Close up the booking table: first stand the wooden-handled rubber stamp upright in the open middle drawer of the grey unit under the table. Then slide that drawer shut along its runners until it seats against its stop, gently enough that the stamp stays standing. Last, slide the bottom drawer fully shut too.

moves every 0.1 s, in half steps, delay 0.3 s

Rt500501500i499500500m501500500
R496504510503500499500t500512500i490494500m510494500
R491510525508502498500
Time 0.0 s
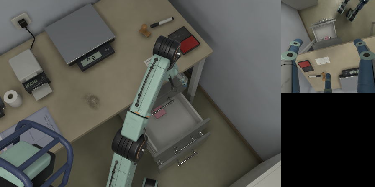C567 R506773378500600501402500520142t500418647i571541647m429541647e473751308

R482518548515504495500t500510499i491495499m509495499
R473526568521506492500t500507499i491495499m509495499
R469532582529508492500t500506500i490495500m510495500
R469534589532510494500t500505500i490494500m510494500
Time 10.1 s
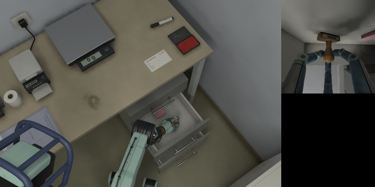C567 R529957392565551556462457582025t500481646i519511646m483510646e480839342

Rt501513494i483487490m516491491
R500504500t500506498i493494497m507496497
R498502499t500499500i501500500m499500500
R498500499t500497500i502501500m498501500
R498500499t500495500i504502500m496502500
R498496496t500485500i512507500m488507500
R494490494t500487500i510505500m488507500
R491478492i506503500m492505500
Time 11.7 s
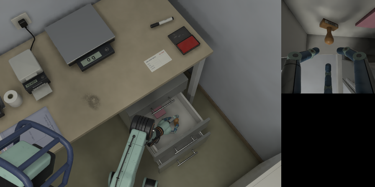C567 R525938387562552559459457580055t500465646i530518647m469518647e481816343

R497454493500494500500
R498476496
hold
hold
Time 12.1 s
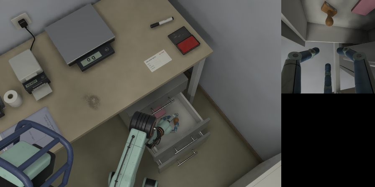C567 R523922384558551564453457577055t500465646i530518647m469517647e482802340

R505500489501494498500t500503500i497498500m503499500
R512500474501488498500t500504500i496497500m504498500
R522500455500480500500t500504500i496497500m504498500
R526498441500474500500t500504500i496497500m504498500
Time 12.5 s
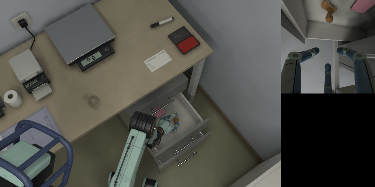C567 R523920383557551564452457576054t500465646i530518647m469517647e483801339

R530498427503468499500t500504500i496498500m504498500
R534500417503464499500t500504500i496498500m504498500
R537498412502462501500t500504500i496498500m504498500
R536498414503462499500t500504500i496498500m504498500
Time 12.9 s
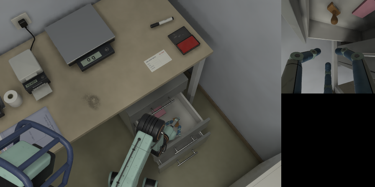C567 R527919373546550573440457568043t500470646i525514647m474515646e497801332

R537502417503460499500t500504500i496498500m504498500
R534508420503460499500t500504500i496498500m504497500
R526528433502462501500t500504500i496497500m504497500
R518552452502462501500t500504500i496497500m504497500
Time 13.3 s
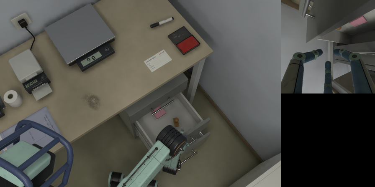C567 R534919355525549584424456548033t500476646i521512647m479513647e519803314

R508578477501464498500t500504500i496497500m504498500
R498592496501468498500t500504500i495498500m505498500
R491586506500474500500t500504500i495498500m505498500
R489572510500482500500t500504501i495498500m504497500
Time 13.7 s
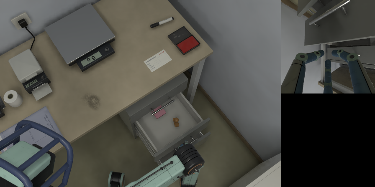C567 R539928342500548588414456524022t500481646i516509647m483509647e531815300

R488548516500488500500t500504501i495497500m504497500
R486528522t500505500i495497500m505497500
R484512525498498499500t500506500i495497500m505497500
R483504527t500506500i495497500m505497500
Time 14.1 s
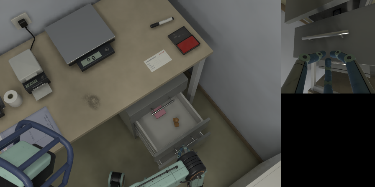C567 R536945344484547587411455507011t500486647i511506647m488507647e532831300

R482500529t500505500m505497500
R477500533t500503498i495497497m505498497
R469498549t500506497i493496496m506498497
R459500564m507498497
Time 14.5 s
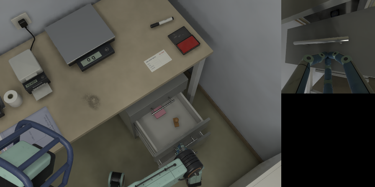C567 R532947349482547586410456506000t500492648i506504648m492504648e529832304

R453500574
R449500576
R448500578m506498497
R449500576m506499497
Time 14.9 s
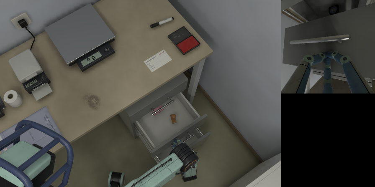C567 R525947360483547586410456506000t500491647i506503648m494502647e522832314

R450500575
R449500576t500505497
R451500578m506499497
R453500574
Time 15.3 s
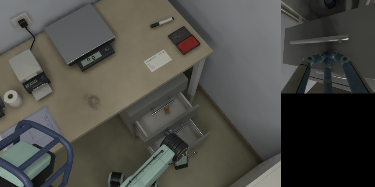C567 R514947376483547586411456506000t500491648i506503648m494502647e511831325

R457498563m505499497
R464498553i494497497
R475500539
R484500525
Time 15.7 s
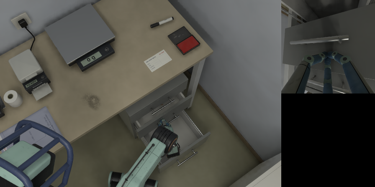C567 R504948392482547586411456506000t500491647i506502648m494502647e501832333

R489500517m505499498
R489500517
R490500515
R492500512t500504498
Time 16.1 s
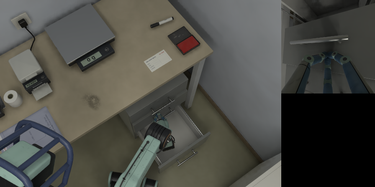C567 R499947400482547586411456506000t500491647i506503648m493503647e497832336

R496500507
hold
Ri495497497
hold
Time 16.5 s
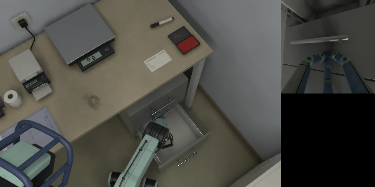C567 R497947402483547586411456506000t500491647i506502647m494502646e495832336

R501500503
R507500493
R517502477
R529504454
R540508438
R551514424498502499500
